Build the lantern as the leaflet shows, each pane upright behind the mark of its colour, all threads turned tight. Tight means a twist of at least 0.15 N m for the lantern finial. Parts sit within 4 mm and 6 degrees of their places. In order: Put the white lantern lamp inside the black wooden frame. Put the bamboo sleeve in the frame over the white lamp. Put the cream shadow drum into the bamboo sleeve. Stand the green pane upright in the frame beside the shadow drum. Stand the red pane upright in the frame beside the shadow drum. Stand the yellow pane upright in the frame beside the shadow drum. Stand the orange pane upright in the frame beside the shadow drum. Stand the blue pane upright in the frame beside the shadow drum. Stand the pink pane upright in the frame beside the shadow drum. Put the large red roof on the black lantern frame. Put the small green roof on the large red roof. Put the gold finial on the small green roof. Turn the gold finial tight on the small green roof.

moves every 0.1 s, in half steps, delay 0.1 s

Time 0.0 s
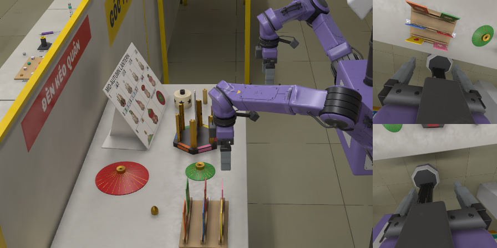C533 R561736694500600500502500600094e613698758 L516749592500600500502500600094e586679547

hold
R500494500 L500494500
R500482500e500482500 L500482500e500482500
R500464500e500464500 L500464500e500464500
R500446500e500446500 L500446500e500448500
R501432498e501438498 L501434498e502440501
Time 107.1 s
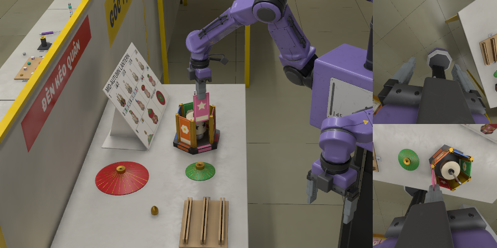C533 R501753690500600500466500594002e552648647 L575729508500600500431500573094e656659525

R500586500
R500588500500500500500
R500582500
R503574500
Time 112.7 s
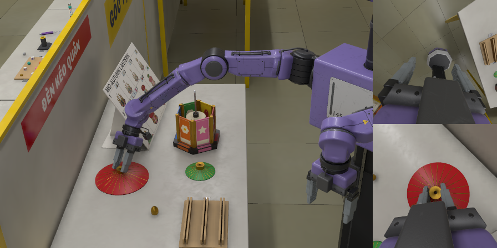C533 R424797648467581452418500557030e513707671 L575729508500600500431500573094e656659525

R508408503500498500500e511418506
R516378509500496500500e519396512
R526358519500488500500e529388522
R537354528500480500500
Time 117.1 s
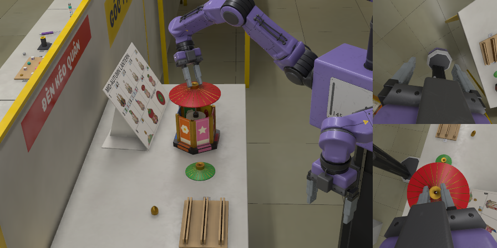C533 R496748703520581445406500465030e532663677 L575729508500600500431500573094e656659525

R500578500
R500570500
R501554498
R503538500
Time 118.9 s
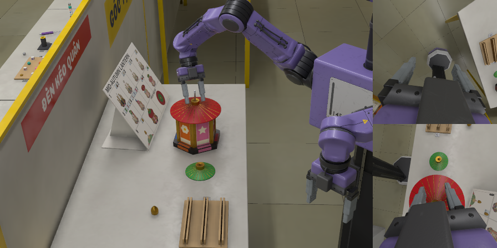C533 R495757690509587451402500481054e531662666 L575729508500600500431500573094e656659525

R504560365552580497500e567510295
R509574379553580492500
R510588390551578488500
R510602407544570485500e545580364
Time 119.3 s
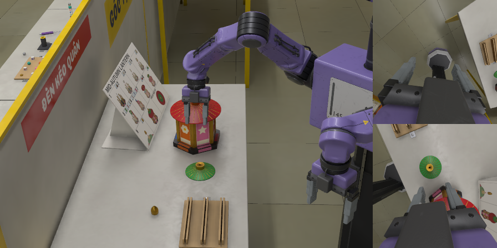C533 R496769666495598482405501531054e543664626 L575729508500600500431500573094e656659525

R509610424534558485500e521588398
R507608448523540490500
R504600468513524492500
R502578484
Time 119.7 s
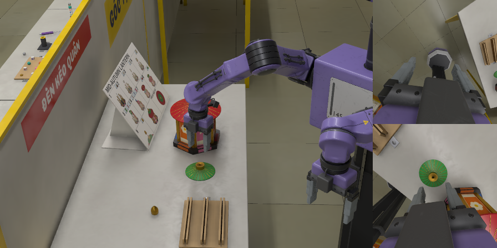C533 R497787655499600499417500555054e545678613 L575729507500600500431500573094e656659525

R500556493
R500530497
R501514498
hold
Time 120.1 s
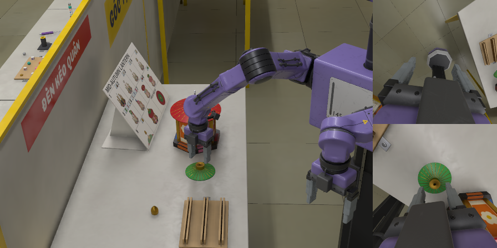C533 R497794654500600500418500557054e542682613 L575729508500600500431500573094e656659525

hold
hold
hold
R500520500e492518497
R500540500
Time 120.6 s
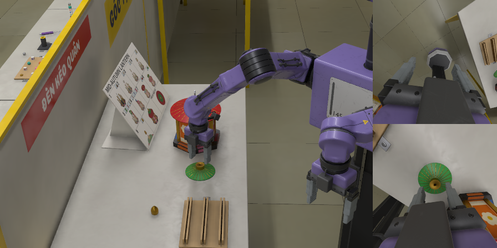C533 R497795654500600500418500557054e542682613 L575729508500600500431500573094e656659525

R500552500
R500546500
R498528499
R500514500
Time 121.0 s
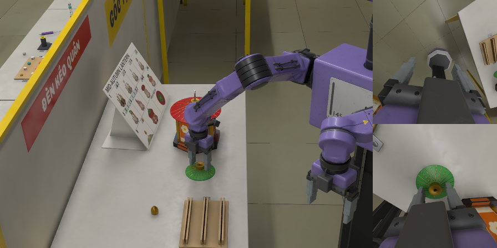C533 R497802654500600500418500557054e539687613 L575729508500600500431500573094e656659525

hold
hold
hold
R500500500500500500473
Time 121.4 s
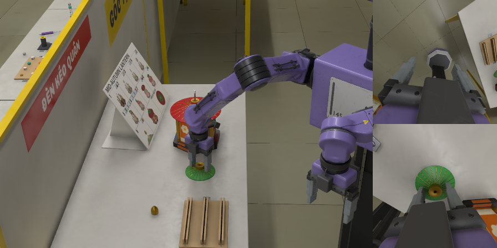C533 R497803654500600500418500557054e538687613 L575729508500600500431500573094e656659525

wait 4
R500500500500500500495
hold
hold
R500478500
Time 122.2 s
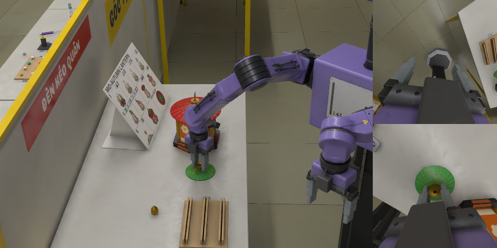C533 R497803654500600500418500557030e538687613 L575729508500600500431500573094e656659525

R502450501e522474494
R499408504e539446494
R500376510500498500500e551418506
R500350520500492500500e556400522
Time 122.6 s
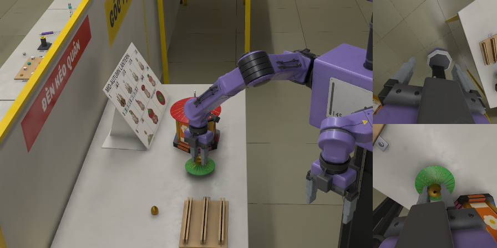C533 R497791655500600500417500556030e543680613 L575729508500600500431500573094e656659525

R500340533500486500500e556388542
R500344547501478498500
R498352559501474498500
R499368574501472498500
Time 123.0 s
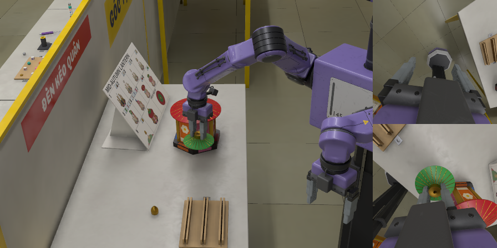C533 R497769660499600500413499550030e550667617 L575729508500600500431500573094e656659525

R497380588501472498500e517450548
R496396605501470498500e499460554
R495410619501470498500e485466564
R496424635500470500500e473470575
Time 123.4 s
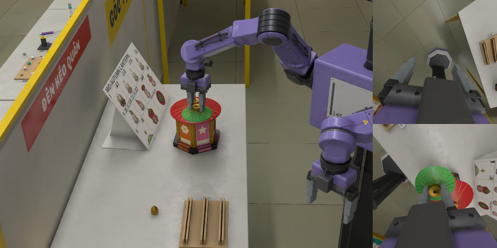C533 R496747676500600500406500533030e554656628 L575729508500600500431500573094e656659525

R495436644500472500500e466474585
R495454636500478500500e462484584
R496476622503484500500
R498506586503490500500
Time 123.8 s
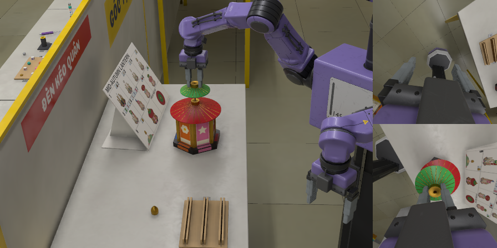C533 R495739696500600499402500521030e550652638 L575729508500600500431500573094e656659525

R498528553
R498534523
R498530509
R500518500
